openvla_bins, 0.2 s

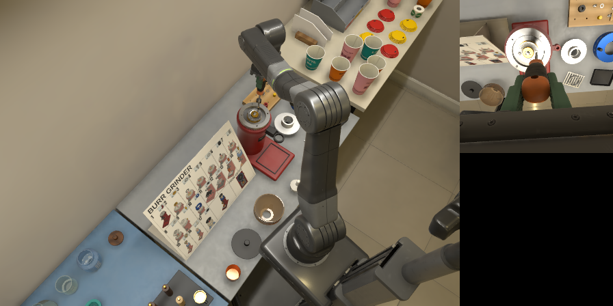R 116 -254 1293, -3 47 88, 60 -69 39, 31. Base. Camera 1450, 3 -47 -88

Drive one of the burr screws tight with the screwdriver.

128 128 128 130 85 48 0 128 128 128
